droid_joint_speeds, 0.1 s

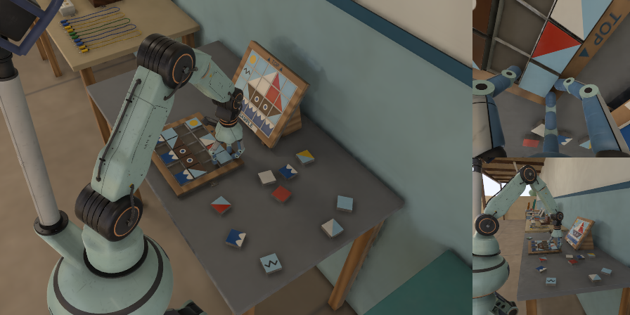R joints -2 28 108 -2 35 24, 461 13 33, 1 -2 -100, 94 -34 2, 44, tips 0 -61 147, 13 7 146, -13 7 146. Torso joints 270. Base. Camera -298 -577 1074, 54 40 -74, 60 -80 1

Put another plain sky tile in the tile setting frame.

[0.00, 0.00, 0.00, 0.00, 0.00, 0.00, 0.54, 0.000, 0.014, 0.007, 0.000, 0.000, 0.000, 0.000, 0.000, 0.000, 0.000, 0.000, 0.000, 0.00]
